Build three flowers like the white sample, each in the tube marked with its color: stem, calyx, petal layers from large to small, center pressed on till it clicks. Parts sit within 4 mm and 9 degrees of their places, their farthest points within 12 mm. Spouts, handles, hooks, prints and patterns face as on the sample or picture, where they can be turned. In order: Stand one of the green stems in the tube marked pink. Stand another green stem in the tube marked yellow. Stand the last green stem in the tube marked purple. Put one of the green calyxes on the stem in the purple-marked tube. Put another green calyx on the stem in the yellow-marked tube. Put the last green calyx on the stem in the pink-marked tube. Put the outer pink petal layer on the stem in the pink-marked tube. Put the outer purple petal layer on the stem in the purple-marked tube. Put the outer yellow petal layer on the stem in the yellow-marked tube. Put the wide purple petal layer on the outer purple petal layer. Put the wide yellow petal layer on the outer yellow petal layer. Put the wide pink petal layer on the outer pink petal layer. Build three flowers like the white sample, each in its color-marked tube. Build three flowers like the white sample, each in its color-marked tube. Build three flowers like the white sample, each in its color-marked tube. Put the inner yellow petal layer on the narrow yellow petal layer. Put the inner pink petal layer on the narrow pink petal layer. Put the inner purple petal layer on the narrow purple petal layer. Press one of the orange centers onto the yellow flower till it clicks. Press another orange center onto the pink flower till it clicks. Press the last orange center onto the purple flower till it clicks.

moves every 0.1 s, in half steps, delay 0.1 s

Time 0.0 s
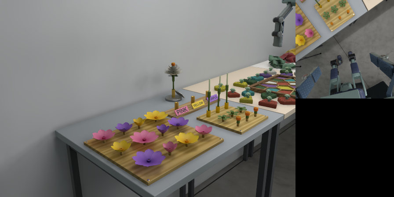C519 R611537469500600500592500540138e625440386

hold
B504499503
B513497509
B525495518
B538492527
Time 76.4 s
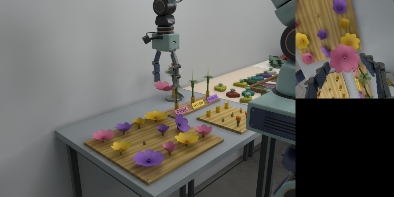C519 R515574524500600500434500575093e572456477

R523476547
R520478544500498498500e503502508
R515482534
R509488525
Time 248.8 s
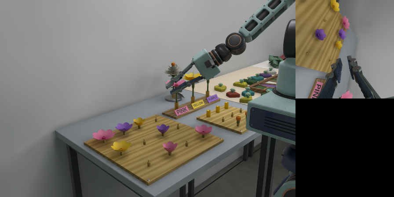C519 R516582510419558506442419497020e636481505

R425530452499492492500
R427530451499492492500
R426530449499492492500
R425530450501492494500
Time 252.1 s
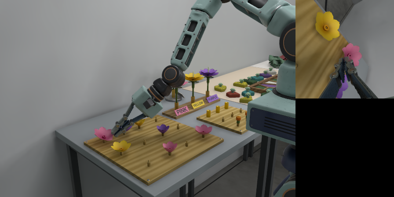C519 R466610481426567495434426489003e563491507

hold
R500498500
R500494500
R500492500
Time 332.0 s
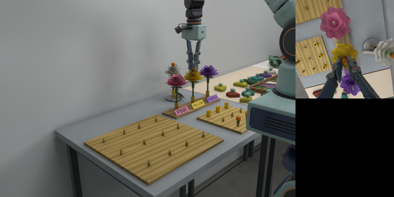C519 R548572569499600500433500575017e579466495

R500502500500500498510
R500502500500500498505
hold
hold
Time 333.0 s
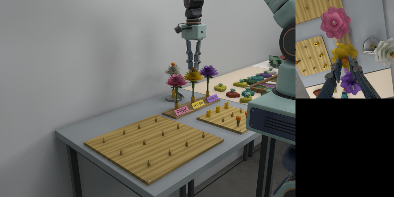C519 R548571569500600500433500575023e579465495

R500470500
R500484500
hold
hold
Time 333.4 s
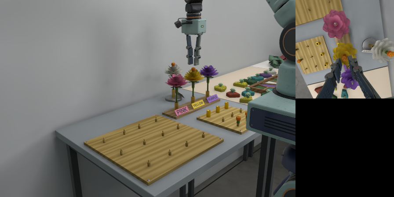C519 R548566569500600500433500575023e579464493

R508498487500500500508
R516498470
R529502448
R539512430
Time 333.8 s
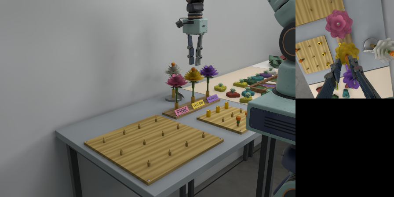C519 R550566564500600500433500575030e582459489

R544524419
R543534417
R542544422498500500500
R540548424e510482470
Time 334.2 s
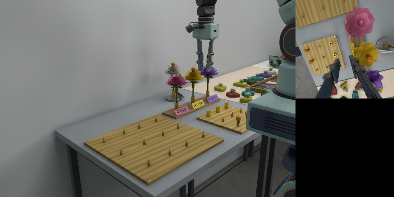C519 R559571549500600501433500575031e586453481

R540552426e507486475
R539552428
R539556428
R537556428
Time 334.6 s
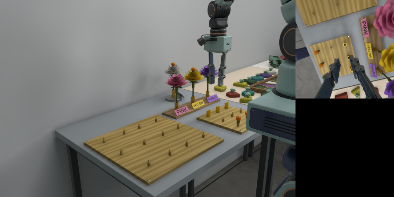C519 R568582533500600500433500575031e588450475

R537554428
R539554428
R539552430
R535546433
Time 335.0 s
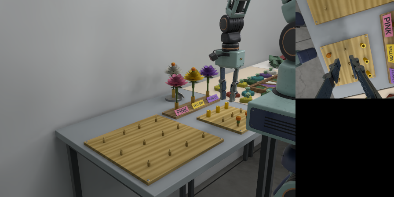C519 R577596515500600500434500575031e590450475

R527532448
R519520465
R508510483
hold
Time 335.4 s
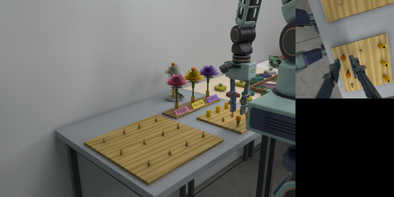C519 R583603505500600500433500575031e591450477

R500500500
hold
hold
R500508502
R503516504
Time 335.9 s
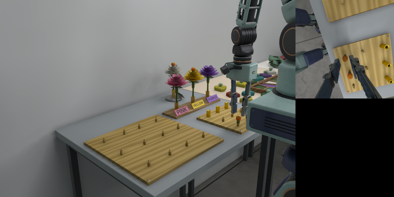C519 R583603505500600500434500575031e591451478

R503520504
R500522500
R500514500
hold
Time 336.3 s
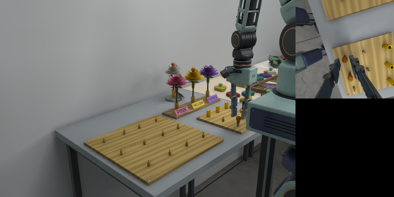C519 R583607506500600500434500575031e590453482

hold
hold
R500500500500500500478
hold
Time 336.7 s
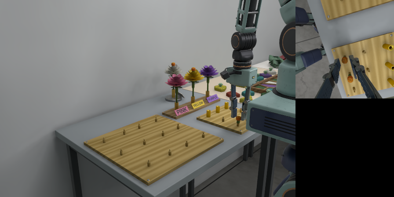C519 R583608506500600500434500575031e590453482

hold
hold
hold
hold
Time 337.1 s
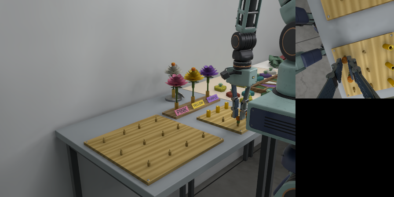C519 R583608506500600500434500575017e590453482

hold
R500496500
R500488500
R500474500
R496460503
R480446515
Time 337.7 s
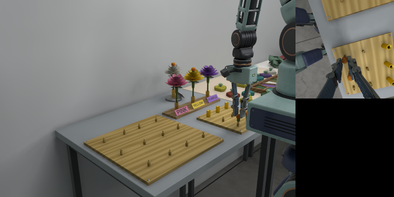C519 R583604506500600500434500575017e591450476

R460438530
R445438540
R436442547
R432448550
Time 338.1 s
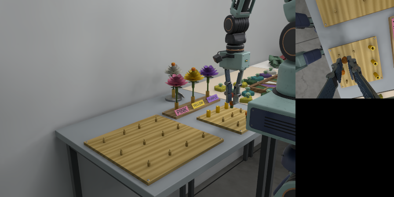C519 R573590513501600500434500575017e590446468

R427450554
R427454554
R427456554e473510512
R427458554e470512514
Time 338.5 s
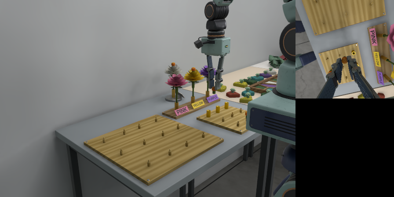C519 R558579524501600499433501575017e586448469

R425458555
R425462557
R423464557
R425470555
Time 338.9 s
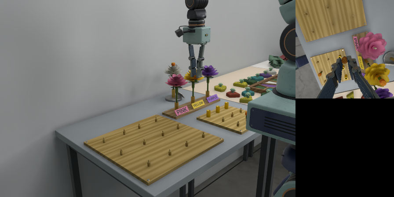C519 R541570536501600499433501575017e579452475

R428476552
R445488540
R463498527
R484502512502500502500
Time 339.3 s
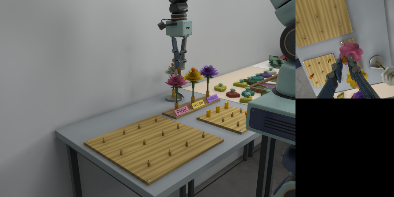C519 R528565545501600499434501575017e573457481

hold
hold
hold
R501502508
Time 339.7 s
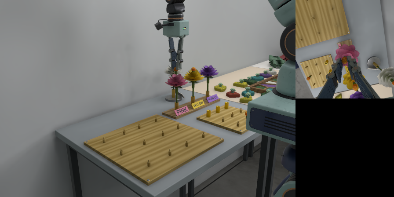C519 R526566547500600500434500575017e572458482

R504504514
R504508514
R504510512
R501512508
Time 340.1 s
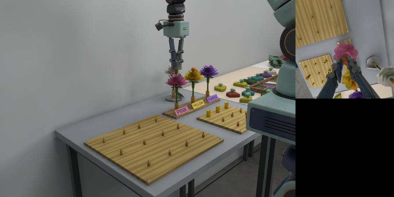C519 R526567549500600500434500575017e572460484

R500514502
R500518500
R500518500
R498514500
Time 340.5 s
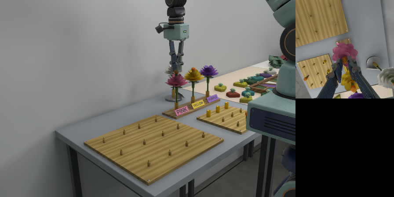C519 R527570550500600500434500575017e571461485

R498510498
R500512498
R500518500
R502522500
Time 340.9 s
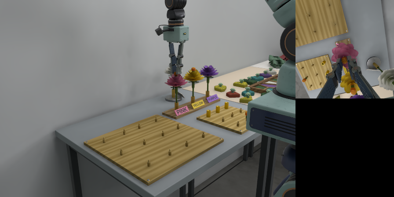C519 R526571550500600500434499575017e571461486

R502526498
R502526498
hold
hold
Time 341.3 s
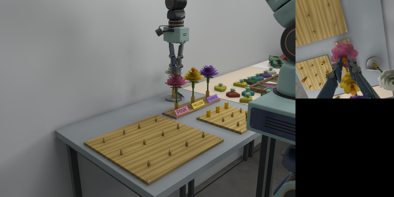C519 R526572550499600501434499575018e571462486

hold
R502514498
R502506498
R502498498
R502492498
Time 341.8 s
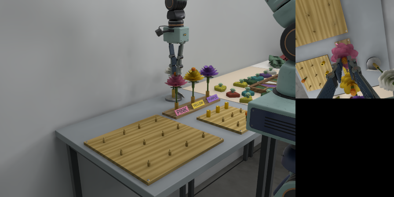C519 R526572550499600501434499575017e571462486

R502492500
hold
hold
hold
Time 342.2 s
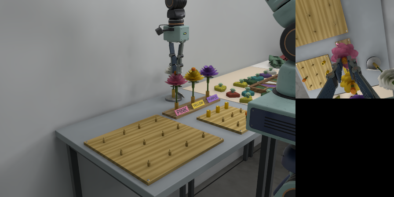C519 R526571550499600500434499575017e571461485

R500504498
R500508498
hold
hold
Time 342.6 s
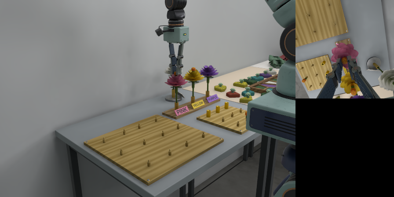C519 R526572550500600500434499575017e571461485

hold
R500500500500500498510
R500500500500500498505
hold
hold
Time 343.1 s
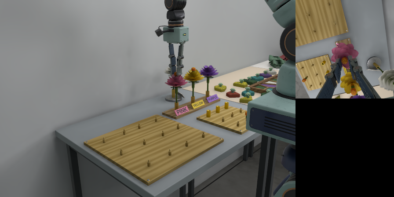C519 R526572550500600500434500575026e571462485

hold
hold
R500498500
R500492500
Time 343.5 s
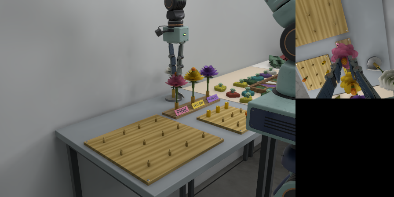C519 R526572550500600500434500575023e571462485

R500480500
R500466500
R500470500
R500484500
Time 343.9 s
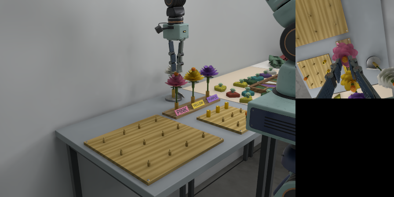C519 R526567550500600500434500575023e572460484

hold
hold
hold
hold
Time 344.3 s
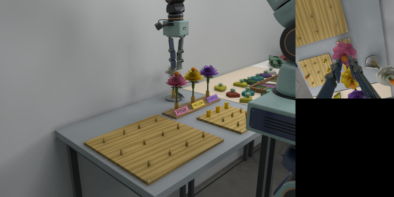C519 R526566550500600500434500575023e572460484

hold
R515498494500500500508
R534498483
R559504472
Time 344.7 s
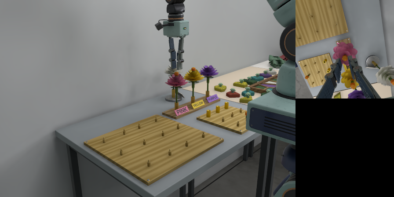C519 R528566549501600500434500575027e574458482

R576514463
R583524458
R587534458498500500500
R585542458
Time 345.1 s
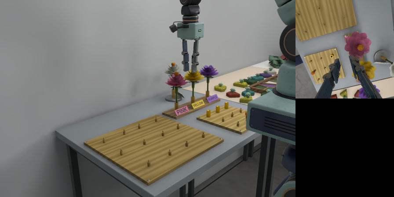C519 R543569542500600501434500575031e581453477

R583546458
R579548461
R579552461
R577554461
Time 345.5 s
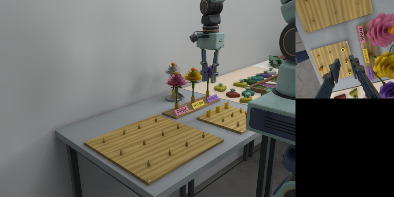C519 R561579533500600500434500575031e587449474

R577556461
R576556463
R576556463
R572552464
